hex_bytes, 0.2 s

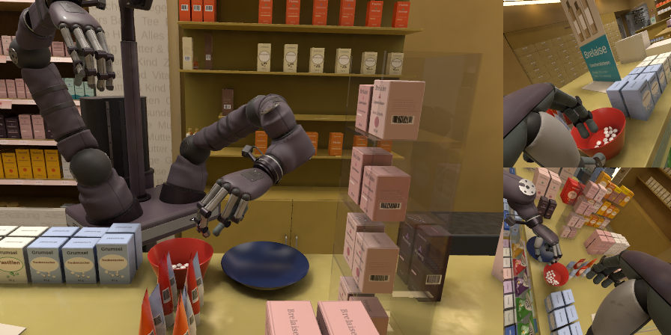R -318 24 715, 0 100 0, 73 0 -69, 114, tips 15 -24 137, 21 109 141, 4 109 141, -13 110 136, -28 111 118. L -72 299 638, -46 87 -16, 50 41 76, 28, tips 15 -21 140, 24 -63 141, 6 -64 140, -9 -32 71, -22 -32 63. Camera 374, 1 26 97, 100 -2 0

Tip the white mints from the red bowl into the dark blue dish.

8008008008008008000008008008008008008008008008008008008008008008008037FC91E800800800D4E8017D580080082580080D825800800800800800800800
